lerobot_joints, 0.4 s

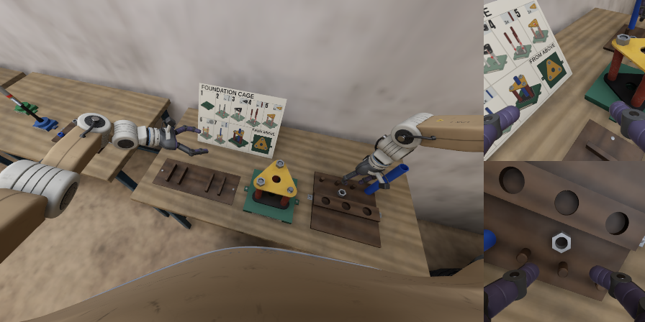R joints 76 51 -124 70 -44 6 26, 362 -481 122, 0 0 -100, 3 100 0, 46, tips 0 -32 146, 0 31 147. L joints 49 18 -30 38 -68 5 94, 522 107 252, 25 -83 -50, -96 -28 0, 83, tips 0 50 146, 0 -50 146. Torso joints 729. Base. Head -5 57. Camera 86 -8 773, 54 -5 -84, -9 -100 0
{"right_j1.pos": 76.3, "right_j2.pos": 51.2, "right_j3.pos": -124.4, "right_j4.pos": 70.2, "right_j5.pos": -44.5, "right_j6.pos": 5.7, "right_j7.pos": 25.8, "right_grip.pos": 37, "right_thumb_x.pos": 0.0, "right_thumb_y.pos": -31.6, "right_thumb_z.pos": 146.3, "right_index_x.pos": 0.0, "right_index_y.pos": 31.1, "right_index_z.pos": 146.8, "left_j1.pos": 49.1, "left_j2.pos": 17.6, "left_j3.pos": -30.3, "left_j4.pos": 38.2, "left_j5.pos": -68.3, "left_j6.pos": 4.7, "left_j7.pos": 94.2, "left_grip.pos": 66, "left_thumb_x.pos": 0.0, "left_thumb_y.pos": 50.0, "left_thumb_z.pos": 146.0, "left_index_x.pos": 0.0, "left_index_y.pos": -49.5, "left_index_z.pos": 146.2, "t1.pos": 729.4, "forward.pos": 0.0, "left.pos": 0.0, "turn_left.pos": 0.0, "pan.pos": -5.0, "tilt.pos": 57.1}

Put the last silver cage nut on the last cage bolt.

{"right_j1.pos": 75.8, "right_j2.pos": 51.2, "right_j3.pos": -124.8, "right_j4.pos": 68.9, "right_j5.pos": -43.6, "right_j6.pos": 6.3, "right_j7.pos": 23.8, "right_grip.pos": 37, "right_thumb_x.pos": 0.0, "right_thumb_y.pos": -31.6, "right_thumb_z.pos": 146.3, "right_index_x.pos": 0.0, "right_index_y.pos": 31.3, "right_index_z.pos": 146.8, "left_j1.pos": 49.1, "left_j2.pos": 17.6, "left_j3.pos": -30.3, "left_j4.pos": 38.2, "left_j5.pos": -68.3, "left_j6.pos": 4.7, "left_j7.pos": 94.2, "left_grip.pos": 66, "left_thumb_x.pos": 0.0, "left_thumb_y.pos": 50.1, "left_thumb_z.pos": 146.0, "left_index_x.pos": 0.0, "left_index_y.pos": -49.7, "left_index_z.pos": 146.2, "t1.pos": 729.4, "forward.pos": 0.0, "left.pos": 0.1, "turn_left.pos": 0.0, "pan.pos": -5.1, "tilt.pos": 57.0}
